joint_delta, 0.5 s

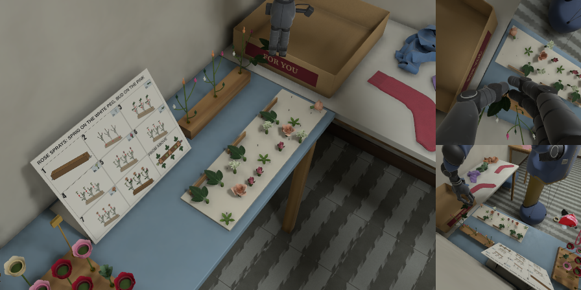R joints 25 130 -68 84 -57 40 6, 162 -1052 235, 1 3 -100, 53 85 3, 0, tips 0 -11 176, 15 8 177, -15 11 178. Torso joints 622. Base. Camera 730 -60 1183, -22 -58 -78, -94 35 0

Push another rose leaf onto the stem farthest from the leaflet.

R371443598300441588518501t500501500i500501500m500497499 B500500500
